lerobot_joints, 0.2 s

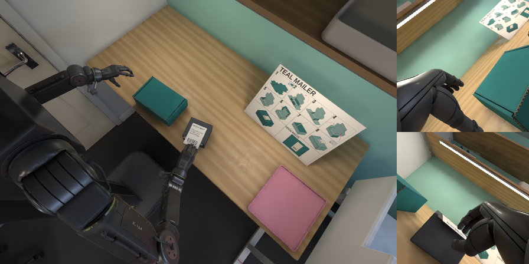R joints -14 51 -49 89 -116 -50 157, 363 -258 878, 74 21 -64, 62 17 77, 19, tips 13 23 105, 17 56 105, 4 55 105, -11 56 102, -23 58 92. L joints -23 28 -6 120 29 -31 -7, 414 198 956, 38 -16 -91, -85 34 -41, 79, tips 13 6 104, 18 -85 106, 4 -85 105, -11 -86 102, -23 -85 87. Torso joints 897. Base. Camera 212 -432 1736, 27 21 -94, 64 -77 1
{"right_j1.pos": -14.1, "right_j2.pos": 51.2, "right_j3.pos": -48.8, "right_j4.pos": 89.3, "right_j5.pos": -116.2, "right_j6.pos": -50.3, "right_j7.pos": 156.7, "right_grip.pos": 24, "right_thumb_x.pos": 12.8, "right_thumb_y.pos": 23.4, "right_thumb_z.pos": 104.6, "right_index_x.pos": 17.3, "right_index_y.pos": 55.7, "right_index_z.pos": 105.2, "right_middle_x.pos": 3.8, "right_middle_y.pos": 55.2, "right_middle_z.pos": 104.9, "right_ring_x.pos": -10.6, "right_ring_y.pos": 55.6, "right_ring_z.pos": 102.1, "right_little_x.pos": -22.6, "right_little_y.pos": 57.7, "right_little_z.pos": 91.6, "left_j1.pos": -23.1, "left_j2.pos": 28.2, "left_j3.pos": -6.1, "left_j4.pos": 120.1, "left_j5.pos": 29.2, "left_j6.pos": -30.8, "left_j7.pos": -7.0, "left_grip.pos": 97, "left_thumb_x.pos": 12.8, "left_thumb_y.pos": 6.2, "left_thumb_z.pos": 104.5, "left_index_x.pos": 18.1, "left_index_y.pos": -85.0, "left_index_z.pos": 105.6, "left_middle_x.pos": 3.7, "left_middle_y.pos": -84.8, "left_middle_z.pos": 105.5, "left_ring_x.pos": -10.6, "left_ring_y.pos": -85.5, "left_ring_z.pos": 102.4, "left_little_x.pos": -23.5, "left_little_y.pos": -85.0, "left_little_z.pos": 87.4, "t1.pos": 897.0, "forward.pos": 0.0, "left.pos": 0.0, "turn_left.pos": 0.0}

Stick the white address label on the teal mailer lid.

{"right_j1.pos": -11.2, "right_j2.pos": 49.6, "right_j3.pos": -48.8, "right_j4.pos": 88.0, "right_j5.pos": -115.7, "right_j6.pos": -47.6, "right_j7.pos": 156.5, "right_grip.pos": 24, "right_thumb_x.pos": 12.7, "right_thumb_y.pos": 23.6, "right_thumb_z.pos": 104.7, "right_index_x.pos": 17.3, "right_index_y.pos": 55.0, "right_index_z.pos": 105.3, "right_middle_x.pos": 3.8, "right_middle_y.pos": 54.9, "right_middle_z.pos": 104.9, "right_ring_x.pos": -10.7, "right_ring_y.pos": 55.5, "right_ring_z.pos": 102.1, "right_little_x.pos": -22.7, "right_little_y.pos": 58.3, "right_little_z.pos": 91.5, "left_j1.pos": -23.1, "left_j2.pos": 28.2, "left_j3.pos": -6.1, "left_j4.pos": 120.1, "left_j5.pos": 29.2, "left_j6.pos": -30.7, "left_j7.pos": -7.0, "left_grip.pos": 97, "left_thumb_x.pos": 12.1, "left_thumb_y.pos": 6.4, "left_thumb_z.pos": 104.8, "left_index_x.pos": 18.0, "left_index_y.pos": -84.3, "left_index_z.pos": 105.6, "left_middle_x.pos": 3.7, "left_middle_y.pos": -84.6, "left_middle_z.pos": 105.4, "left_ring_x.pos": -10.5, "left_ring_y.pos": -85.3, "left_ring_z.pos": 102.3, "left_little_x.pos": -23.4, "left_little_y.pos": -84.4, "left_little_z.pos": 87.9, "t1.pos": 897.0, "forward.pos": -0.1, "left.pos": 0.0, "turn_left.pos": 0.0}
